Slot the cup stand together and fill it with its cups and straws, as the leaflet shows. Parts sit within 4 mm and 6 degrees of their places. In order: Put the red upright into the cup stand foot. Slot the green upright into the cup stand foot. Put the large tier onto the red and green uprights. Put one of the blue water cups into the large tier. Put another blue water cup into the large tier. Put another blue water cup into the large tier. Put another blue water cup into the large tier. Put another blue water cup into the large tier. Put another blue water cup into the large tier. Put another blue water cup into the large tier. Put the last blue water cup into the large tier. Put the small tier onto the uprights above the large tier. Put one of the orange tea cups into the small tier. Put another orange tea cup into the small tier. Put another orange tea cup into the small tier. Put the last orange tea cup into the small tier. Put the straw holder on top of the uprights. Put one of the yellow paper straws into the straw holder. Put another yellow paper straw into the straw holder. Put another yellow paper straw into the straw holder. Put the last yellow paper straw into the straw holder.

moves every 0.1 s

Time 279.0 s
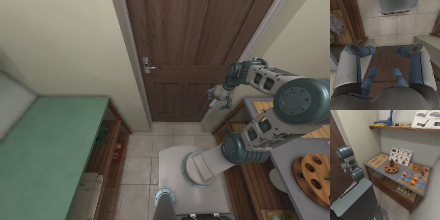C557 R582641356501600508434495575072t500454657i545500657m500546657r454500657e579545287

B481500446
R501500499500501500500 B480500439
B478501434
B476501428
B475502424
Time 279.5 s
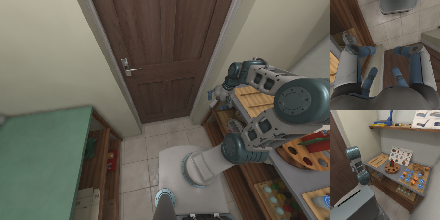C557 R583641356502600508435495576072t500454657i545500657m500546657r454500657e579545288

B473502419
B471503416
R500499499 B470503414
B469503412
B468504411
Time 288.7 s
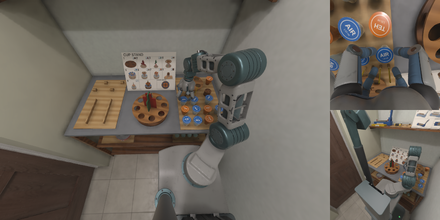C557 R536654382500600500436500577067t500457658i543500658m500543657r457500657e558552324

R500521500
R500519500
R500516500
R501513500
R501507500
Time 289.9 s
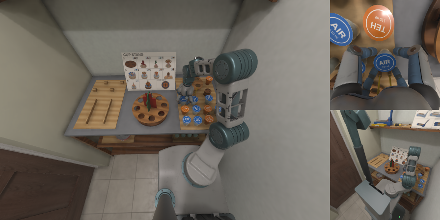C557 R536664382500600500436500577059t500462658i539500658m500540657r460500657e556555328

Rt500511500i488500500m500489500r512500500
Rt500506500i494500500m500490500r505500500
Rt500502499i497500499m500499500r501500499
Rt500504497i492500496m500495497r506500497
Rt500505497m500495497r507500497
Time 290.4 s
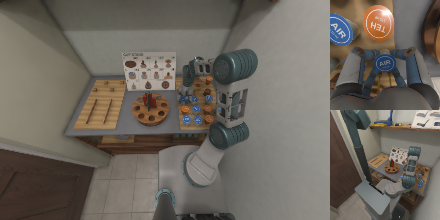C557 R536664382500600500436500577048t500467658i533500658m500535658r466500657e556555328

hold
Rt500504499i493500498
hold
hold
R500496500
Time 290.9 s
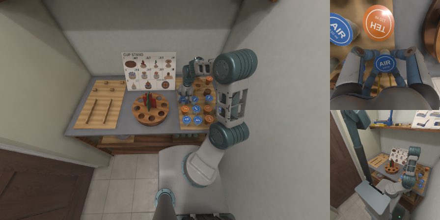C557 R536664382500600500436500577047t500468657i533500658m500534657r466500657e556555328

R500489500
R496484501500501499500
R490484503
R478482508500503500500
R466478512500505500500
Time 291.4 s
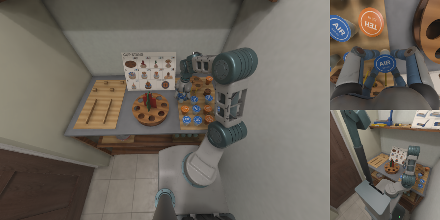C557 R530656384500600500439500579047t500468657i533500658m500534657r466500657e555553327

R457476515500508500500e480504509
R451477517500509500500
R449479516500510501500
R448480515501511501500
R447482513502512502500
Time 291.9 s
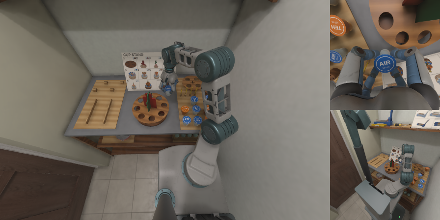C557 R504645392500600501454499589047t500468657i533500658m500534657r466500657e542556332

R446485510502513502500
R445487507502513502500
R444489504502512502500
R444492498501511502500
R444496491500510502500
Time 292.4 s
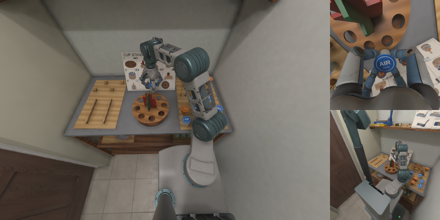C557 R475639393497600503475496597047t500468657i533500658m500534657r466500657e524559337

R447501483500508501500
R452506474499507500500
R462511470498505499500e477507494
R475514471498502498500
R487517478498500498500
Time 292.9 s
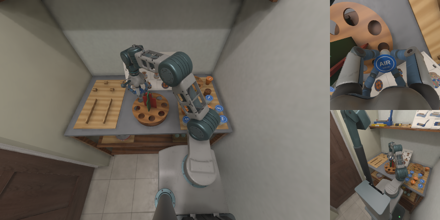C557 R456644380499600501484499599047t500468657i533500658m500534657r466500657e510562334

R495520488
R499522497
R501523500500500500500
R500520500
R500516500
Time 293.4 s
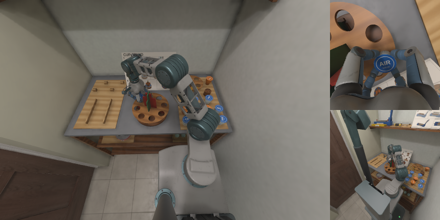C557 R455655378500600500484500599047t500468657i533500658m500534657r466500657e507565335

R501510500
hold
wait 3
Rt500502499i496500499m500497499r503500499
R500499500t500499500i499500500m500499500r499500500
R500498500t500498500i502500500m500502500r498500500
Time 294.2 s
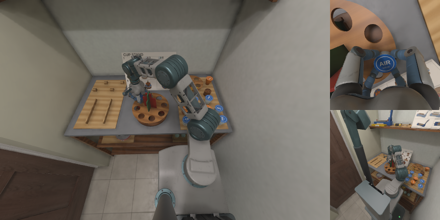C557 R455657378500600500484500599049t500467657i533500658m500535657r466500657e507566336

R500497500t500496500i504500500m500504500r496500500
R500494500t500489500i512500499m500511500r490500500
R500489500t500487500i513500499m500513500r488500500
R500484500t500491500i509500500m500508500r492500500
R500480500t500497500i504500500m500503500
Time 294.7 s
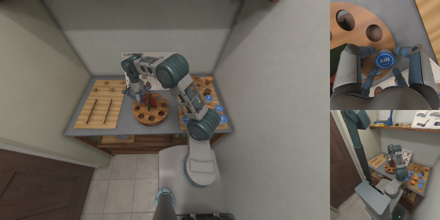C557 R455653378500600500484500599074t500454657i546500657m500547657r454500657e508564335

R499473499500499500500
R499465496501497501500
R501456492501495502500
R505451486502494502500
R511452479502494502500
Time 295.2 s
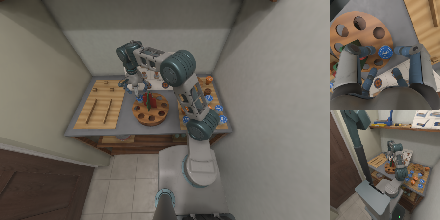C557 R455633375497600502478497597074t500454657i546500658m500547657r453500657e513557329

R517457473501493501500
R527467468500492500500
R533478465499492499500
R539490464499491498500
R542499465498491497500
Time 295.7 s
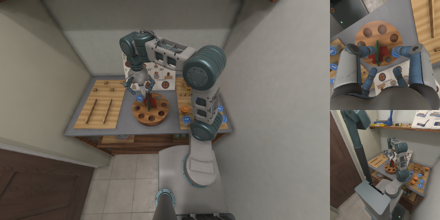C557 R469618359496600503464496593074t500454657i547500658m500547657r453500657e531548316

R544507468498490497500
R546512470498490497500
R547516473498490498500
R547519475498490498500
R546522478498490499500
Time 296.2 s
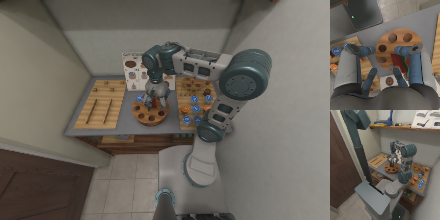C557 R493624344500600501448499585074t500454657i547500658m500547657r453500657e553545305

R546524481499490499500
R547526484499491499500
R547527487500492500500
R547527491500492500500
R547528494500493499500
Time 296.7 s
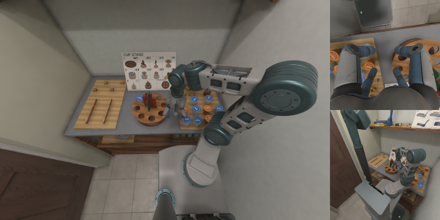C557 R517638336500600500435499576074t500454657i547500658m500547657r453500657e569545294

R546529498499493499500
R543530502499494500500
R534526505500495500500
R522521505
R510512503
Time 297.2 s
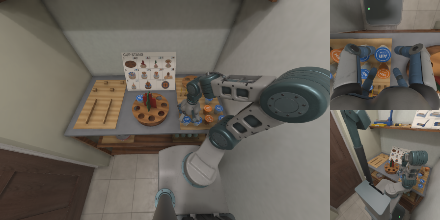C557 R537652337500600500428500569074t500454657i547500658m500547657r453500657e572545290

R504505502
R501500500500499499500
hold
R499500500500500500500
hold
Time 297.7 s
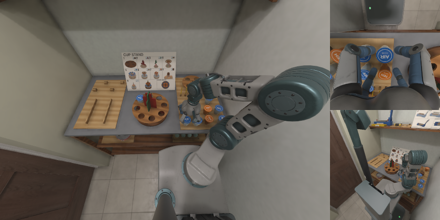C557 R538653338500600500427500569074t500454657i547500658m500547657r453500657e572545291

hold
hold
R500508500t500499500i501500500m500501500r499500500
R500517500
R500520500
R500519500
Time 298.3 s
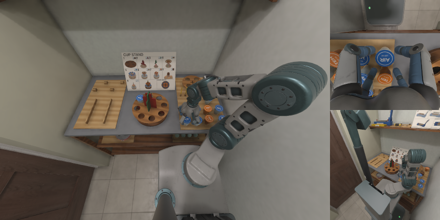C557 R538659337500600499427501569075t500453657i547500658m500548657r453500657e569545295

R500516500
R500513500
R500508500
hold
hold
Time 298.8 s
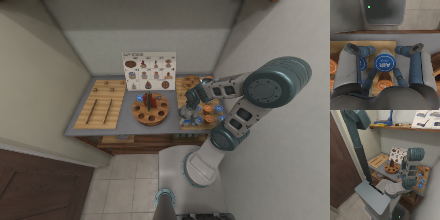C557 R538664338500600500427500569076t500453657i547500658m500548657r453500657e566545299

hold
Rt500512500i488500500m500488500r512500500
hold
Rt500512500i488500500m500488500r512500500e504502498
Rt500511500i488500500m500488500r512500500
Rt500502499i497500499m500498499r503500499
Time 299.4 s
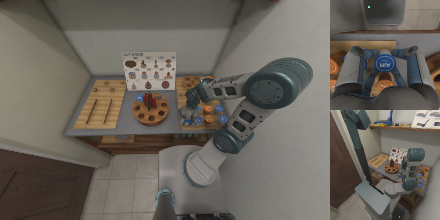C557 R538664337500600500427500569049t500467658i534500658m500535658r466500658e566545299

Rt500504498i494500498m500494498r506500498
R499500501t500503498
hold
hold
hold
R500496500
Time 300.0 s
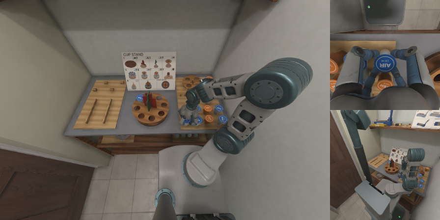C557 R538664338500600500427500569048t500467657i533500657m500534657r467500657e567545299

R500489500
R497486502
R492486505
R484485511500499500500
R475481519500496500500
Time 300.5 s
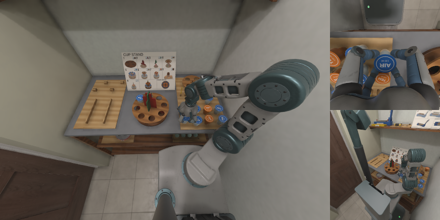C557 R534658340500600500427500568048t500467657i533500657m500534657r467500657e568545297

R468479526500493500500
R464478531500491500500e482506521
R463478534500490500500
R464478534501489500500
R463479537501487500500
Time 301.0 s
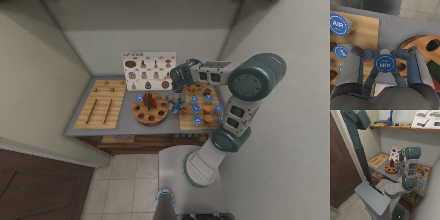C557 R516646356500600500417500556048t500467657i533500657m500534657r467500657e558547308

R463481538501487500500
R465482537501486501500
R464483537503486502500
R463484537505486503500
R463485536506487504500
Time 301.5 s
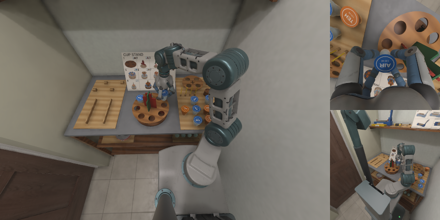C557 R497637375498600503406497533048t500467657i533500657m500534657r467500657e544552321

R462488535505488504500
R459492533503489501500
R460498526500491499500
R464505516498493498500
R473514505498495497500
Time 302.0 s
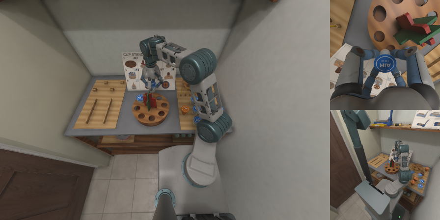C557 R477635389496600504401496515048t500467657i533500657m500534657r467500657e527559334

R480524497497495497500
R486531494498496497500
R494533497e491514506
R499530498500500499500
R501526499
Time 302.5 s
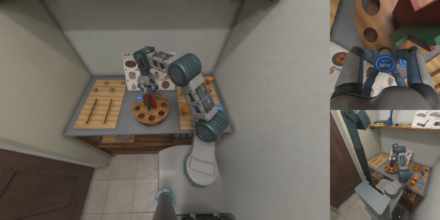C557 R471650388501600500401501510048t500467657i533500657m500534657r467500657e519566338

R500520500
R499515500500500501500
R500508500
hold
hold
